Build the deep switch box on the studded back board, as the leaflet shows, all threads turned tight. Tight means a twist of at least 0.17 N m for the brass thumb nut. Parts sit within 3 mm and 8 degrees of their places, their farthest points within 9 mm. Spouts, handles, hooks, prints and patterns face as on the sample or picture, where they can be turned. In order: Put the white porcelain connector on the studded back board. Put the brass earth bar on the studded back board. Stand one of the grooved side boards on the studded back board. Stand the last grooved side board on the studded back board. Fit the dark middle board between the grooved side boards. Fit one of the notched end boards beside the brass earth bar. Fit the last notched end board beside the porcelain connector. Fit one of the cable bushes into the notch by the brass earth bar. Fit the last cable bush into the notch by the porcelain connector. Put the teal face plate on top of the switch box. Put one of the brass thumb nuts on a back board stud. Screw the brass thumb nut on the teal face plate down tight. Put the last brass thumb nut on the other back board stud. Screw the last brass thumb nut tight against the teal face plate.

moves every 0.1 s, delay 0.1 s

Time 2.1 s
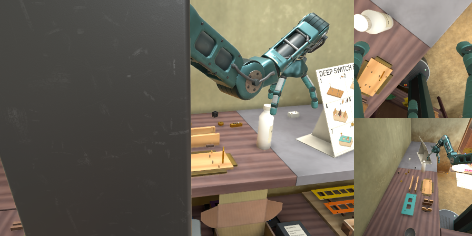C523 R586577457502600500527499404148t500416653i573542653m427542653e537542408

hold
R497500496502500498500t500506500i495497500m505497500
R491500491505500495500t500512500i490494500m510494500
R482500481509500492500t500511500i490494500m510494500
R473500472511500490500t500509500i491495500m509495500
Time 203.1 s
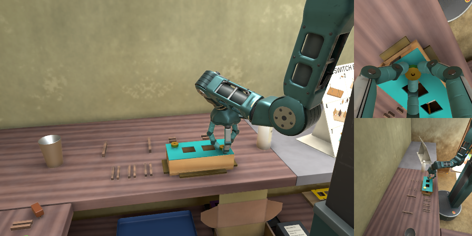C523 R538615455500600500413500451019t500483651i515509651m484509652e566560396

R500500502500517500500
hold
R502499501500503500500t500526485i470484477m529483478
hold
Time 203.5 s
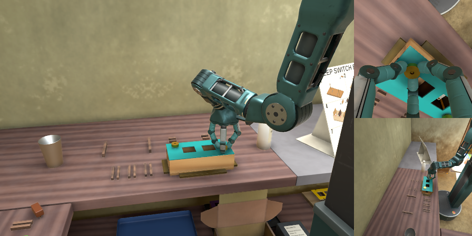C523 R537615455500600500405500468018t500481651i515509651m486508651e563560399

Rt500520490i476487485m523487485
Rt500507497i491495496m508495496
Rt500499500i501500500m499500500
R502499501t500499500
R501499501t500498500i501501500m499501500
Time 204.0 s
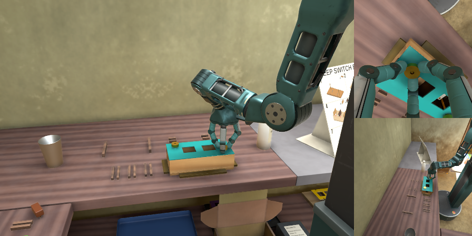C523 R537614455501600500405501469021t500480652i516509652m485509652e563560400

Rt500498499i501501499m499501499
Rt500496500i502501499m498501499
Rt500498500i502501499m498501499
hold
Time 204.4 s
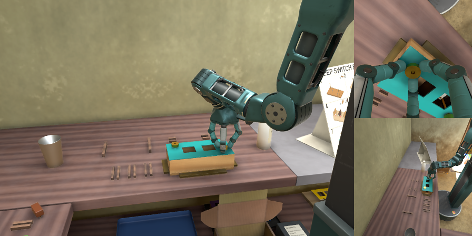C523 R538614456500600500405501470027t500477651i519511652m483510651e563560400

Rt500501500
R500497499500498500500t500500501i502501500m498501500
R500494499501496500500t500499501i502501501m497502501
R500490499503493500500i502501501
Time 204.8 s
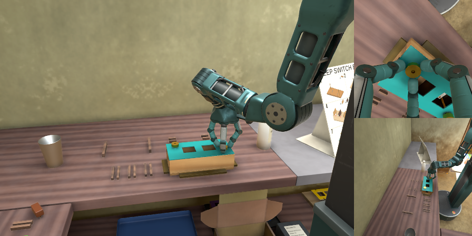C523 R537613456500600500405500468030t500476652i520512651m481511651e563560400

R500487500505490499500t500496500i503502501m496502501
R500489500504491499500t500491500i508504501m492505501
R500491499503494500500t500487500i511507501m488507501
R501489498506498502500i510505500
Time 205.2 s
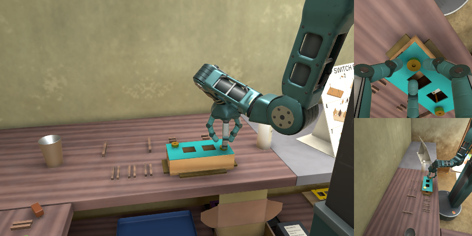C523 R538609456500600506410502457043t500470653i525515653m475515652e565560396

R502482496511501505500
R503471491515503508500
R505461487519504510500
R506460485520505511500
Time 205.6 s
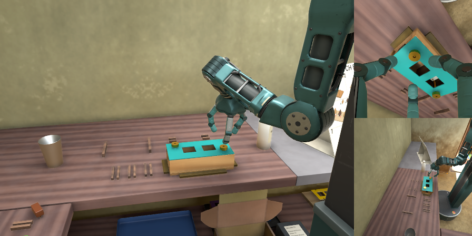C523 R538599454489597522409499459060t500462653i533519652m467519653e571561390

R506467484519506511500
R505480486516506509500
R504492488513505507500
R502499492508503504500
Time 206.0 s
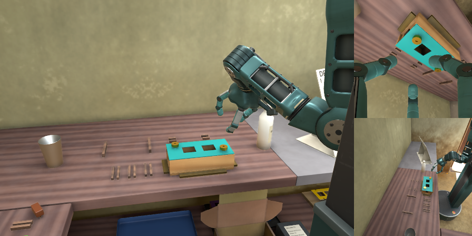C523 R541587449475586545407491465060t500462653i533519652m466519653e584560378

R501500495503502502500
R501500498
R500500499500500500500
hold
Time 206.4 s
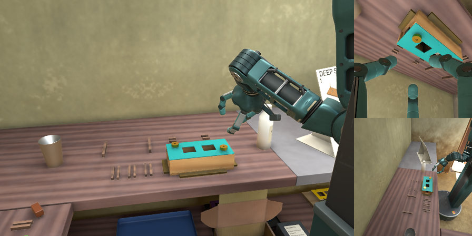C523 R542587447473583550406489467060t500462653i533519652m466519653e590559374

hold
hold
hold
hold
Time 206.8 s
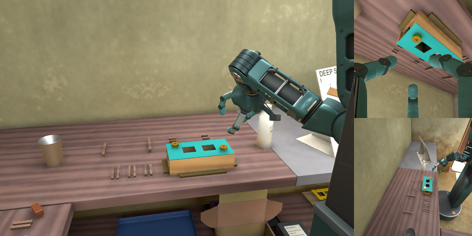C523 R542587447473583550406490467060t500462653i533519652m466519653e590559374

hold
hold
hold
hold
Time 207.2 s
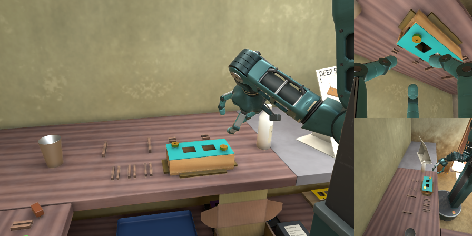C523 R542587447473583550406490467060t500462653i533519652m466519653e590559374

done
